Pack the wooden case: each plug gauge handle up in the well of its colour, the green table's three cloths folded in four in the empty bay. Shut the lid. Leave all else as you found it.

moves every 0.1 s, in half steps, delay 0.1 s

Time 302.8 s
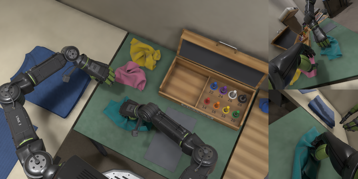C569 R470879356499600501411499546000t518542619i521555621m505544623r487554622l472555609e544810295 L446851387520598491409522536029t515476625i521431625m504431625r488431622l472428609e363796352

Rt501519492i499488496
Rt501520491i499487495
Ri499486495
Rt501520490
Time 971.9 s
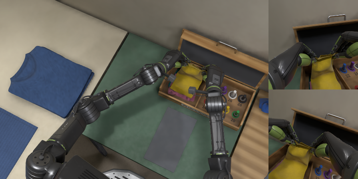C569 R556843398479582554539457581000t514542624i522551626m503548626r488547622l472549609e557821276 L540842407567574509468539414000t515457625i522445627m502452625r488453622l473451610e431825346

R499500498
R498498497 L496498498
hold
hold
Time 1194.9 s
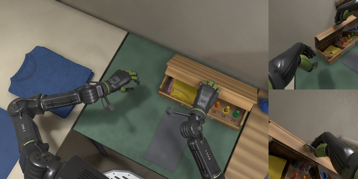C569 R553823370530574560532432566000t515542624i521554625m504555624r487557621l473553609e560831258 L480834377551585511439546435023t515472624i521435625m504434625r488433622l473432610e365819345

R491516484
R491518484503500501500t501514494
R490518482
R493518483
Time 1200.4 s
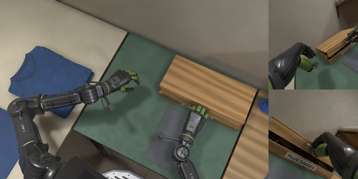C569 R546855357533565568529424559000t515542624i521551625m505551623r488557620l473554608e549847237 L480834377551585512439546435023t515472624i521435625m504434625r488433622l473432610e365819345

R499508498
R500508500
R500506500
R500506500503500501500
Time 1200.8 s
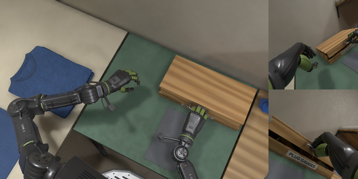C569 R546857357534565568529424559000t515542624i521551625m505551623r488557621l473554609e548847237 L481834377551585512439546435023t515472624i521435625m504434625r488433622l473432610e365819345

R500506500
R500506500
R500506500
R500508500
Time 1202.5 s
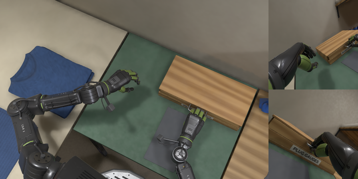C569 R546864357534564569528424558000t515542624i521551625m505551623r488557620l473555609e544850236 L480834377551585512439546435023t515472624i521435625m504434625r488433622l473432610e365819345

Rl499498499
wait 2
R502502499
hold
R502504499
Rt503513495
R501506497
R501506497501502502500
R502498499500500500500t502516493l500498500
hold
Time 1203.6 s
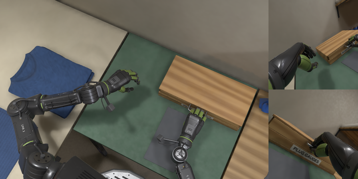C569 R546864357534564569528423557000t515543624i521552625m505551623r488557620l473556609e544850236 L480834377551585512439546435023t515472624i521435625m504434625r488433622l473432610e365819345

R502498499501500502500t502515494
hold
hold
hold
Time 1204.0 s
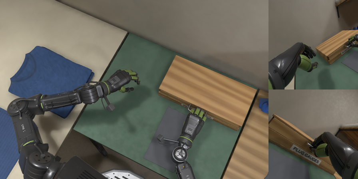C569 R546864357534564569528423558000t515543624i521552625m505551623r488557620l473556609e544850235 L480834377551585512439546435023t515472624i521435625m504434625r488433622l473432610e365819345

R501498497t502512496i499494498
R501496497t501505498i500498499m500499500l500499500
R499494496501502502500t500499500i500501500m500501500r500501500l500501500
R499492496t500497500i500503500m500503500r500503500l500502500
R497492495501500502500t500496500i500505500m500506500r500506500l499505500
Rt500492500i500508500m500509501r500507501l500507500
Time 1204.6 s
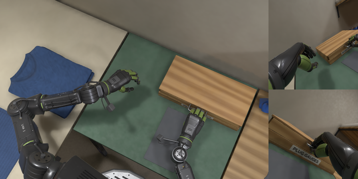C569 R546864357534564569529423557000t515540624i521553625m505552623r488558620l473557609e544850235 L481834377551585512439546435023t515472624i521435625m504434625r488433622l473432610e365819345

R498494494t500491499r500503501l499507500
Rt500493500i500505501m500505502r499500501
Rt500497500
R499498498t500500501m499502501
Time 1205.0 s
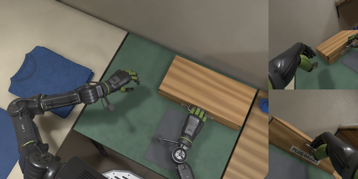C569 R546863356534564569529423557014t515531624i521561625m505560625r488563621l473564609e544850235 L480834377551585512439546435023t515472624i521435625m504434625r488433622l473432610e365819345

hold
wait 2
R498496497
R498494494
R497494492
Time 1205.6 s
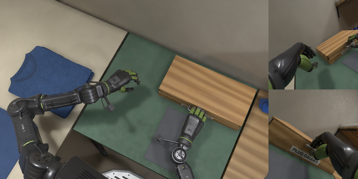C569 R545863356534564569529423557016t515531625i521562626m504562626r487562622l472565609e544850235 L480834377551585512439546435023t515472624i521435625m504434625r488433622l473432610e365819345

R497492492
R496492491
R496492491
R496492491
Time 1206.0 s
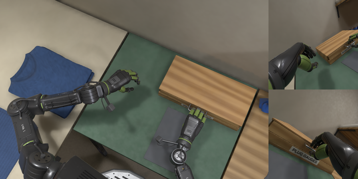C569 R545861354534564569529423557016t515531625i521562626m504562626r487562622l472565609e544850234 L481834377551585512439546435023t515472624i521435625m504434625r488433622l473432610e365819345

R496492491
R496492491
R496490491499500498500
R496490491
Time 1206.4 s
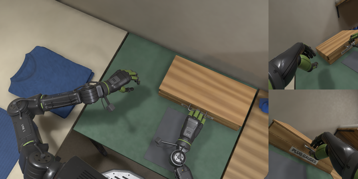C569 R544860353534564569529423557016t515531625i521562626m504562626r487562622l472565609e545850232 L480834377551585512439546435023t515472624i521435625m504434625r488433622l473432610e365819345

R496492491
R497494492
R498494494
hold
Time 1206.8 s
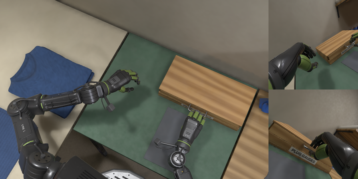C569 R543859351534564569529423558016t515531625i521562626m504562626r487562622l472565609e545849231 L480834377551585512439546435023t515472624i521435625m504434625r488433622l473432610e365819345

hold
hold
R499494496498500501500t500489500i500511500m500511500r500510500l500511500 L498498497t500512500i500487500m500487500r500490500l500488500
R500492493t500477500i500521500m500520500r500523500l498521500 L497496495t500524500i500475500m500477500r500482500l499479500
R500488490499498503500t500467500i500529501m501526501r500532500l500526499 L495496493501498502500t500534500i500466500m500470501r500471501l499473496
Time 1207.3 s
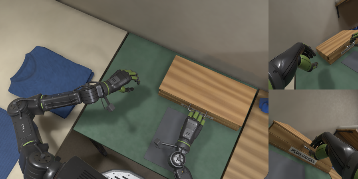C569 R543859351534565568529424558019t515530625i521564626m504564626r487564622l472567609e546849231 L480834377551585512439546435027t515474624i521432625m504432625r488432622l473430610e365819345

R500484486498498504500t501468499i500532499m501531501r500532500l500527494 L494496492t500529499i500471498m500476501r500475500l500480494
R500480483496498505500m500524500r500522499l501518493 L493496490501498502500t500519498m500480499r500481499l501488495
R501480480496498505500t500488498i500512498m500517499r500512499 L492496491m500489499r500488498
R501478480496498505500i500505498m500507498r500505499l500505497 L492496491503498501500r500492499l500493497
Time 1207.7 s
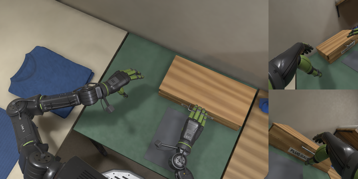C569 R543856348531567567530426560093t515493624i521601626m504599627r487602622l472599605e548847229 L479834376550586513439545435096t515510624i521396624m504399626r488401623l473404607e365819345

R498480479496498505500 L490496490503496501500l499494497
R499480481496498505500 L490496490
R501480480495496506500 L492496491501498502500
R503478479495496506500 L492496491501498502500
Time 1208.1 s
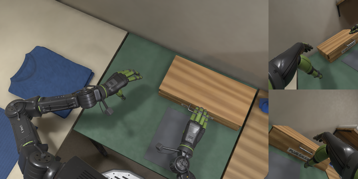C569 R543852344528570566532429562096t515488623i521602625m504606625r487606621l473601604e552844226 L477833374550585515440546434096t515512623i521394624m504394626r487393621l472397603e363819344

R505478479496498505500 L492496488501498502500
R505480479496498505500e525472487 L492496488503498501500
R505480479496496505500 L490496490503498501500
R505482479496496505500 L492496491501496502500
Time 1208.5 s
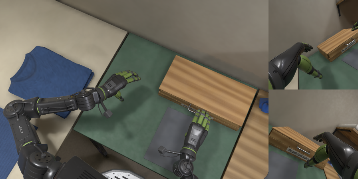C569 R544848340524573564534432565096t515488623i521601626m504606625r487606621l473601604e557838223 L476833373549586516441546434096t515512623i521394624m504394626r487393621l472395602e362819343

R505482479495496506500 L492496491
R507482478495496506500 L492496491503498501500
R507480478496496505500 L490496490503498501500
R507482478496496505500 L490496490503498501500
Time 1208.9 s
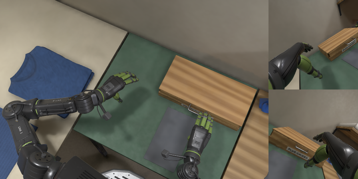C569 R545844336518577562534436569096t515488623i521601626m504606625r487606621l473601604e562831220 L474832371548586519442547433096t515512623i521394624m504394626r488393621l472395602e361819342

R508482480495498506500 L490496490503496501500
R508480480495496506500 L490498490
R507482478496496505500 L492498491501498502500
R505482479496496505500 L492496491503498501500
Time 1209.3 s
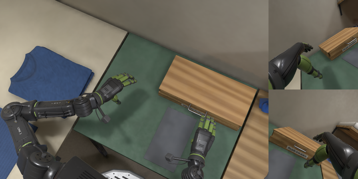C569 R547841331513579559535440572096t515488623i521601626m504606625r487606621l473601604e566823216 L472832369547586521444548433096t515512623i521394624m504394626r488393621l472395602e359819341

R505482479495496506500 L490496490503498501500
R508480480495496506500 L490498490503498501500
R508480480496496505500 L490496492503498501500
R505484482496496505500 L492496491
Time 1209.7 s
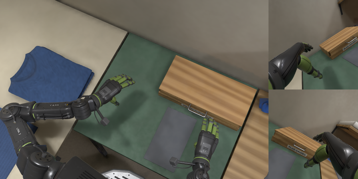C569 R548837327507582557535445575096t515488623i521601626m504606625r487606621l473601604e570814212 L470832367546585524444549433096t515512623i521394624m504394626r488393621l472395602e358819340

R503486483496498505500 L493498493500498500500
R504488488498498504500 L494498495500496500500
R502490492 L495498496
R501494494
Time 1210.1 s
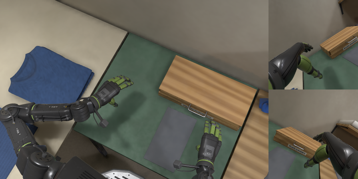C569 R549834324503583555536448577096t515488623i521601626m504606625r487606621l473601604e572806208 L469831366546585525446549432096t515512623i521394624m504394626r488393621l472395602e357820339

L498498497
hold
hold
hold
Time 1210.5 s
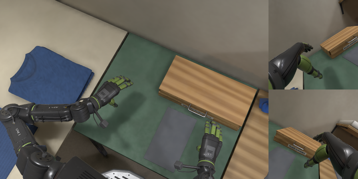C569 R549834323503583555536448577096t515488623i521601626m504606625r487606621l473601604e572804208 L468831366546585525446549432096t515512623i521394624m504394626r488393621l472395602e357820339

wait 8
R499500498 L497498499
hold
L497496499
hold
hold
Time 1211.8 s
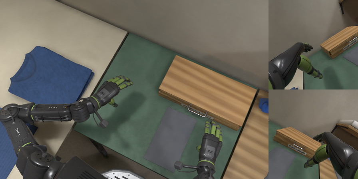C569 R549834323503583555536448577096t515488623i521601626m504606625r487606621l473601604e572804208 L468831366546585525446549432096t515512623i521394624m504394626r488393621l472395602e357819339

hold
hold
hold
hold
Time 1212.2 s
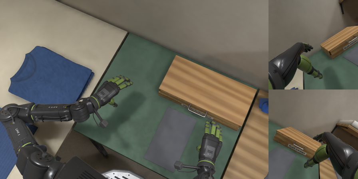C569 R549834323503583555536448577096t515488623i521601626m504606625r487606621l473601604e572804208 L468831366546585525446549432096t515512623i521394624m504394626r488393621l472395602e357819339

hold
hold
hold
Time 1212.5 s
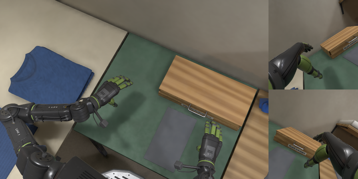C569 R549834323503583555536448577096t515488623i521601626m504606625r487606621l473601604e572804208 L468831366546585525446549432096t515512623i521394624m504394626r488393621l472395602e357819339

hold
hold
hold
hold
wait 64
done
